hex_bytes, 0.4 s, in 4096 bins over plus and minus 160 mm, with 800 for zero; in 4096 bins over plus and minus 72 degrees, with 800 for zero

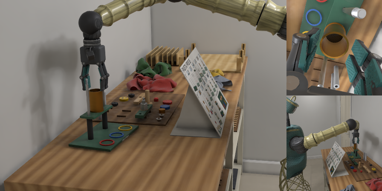R -195 439 1703, 1 100 -1, -96 1 29, 57. Base. Camera 643, -1 27 96, 100 4 0

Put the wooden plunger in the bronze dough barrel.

6047784767FD7F6800A73800800800
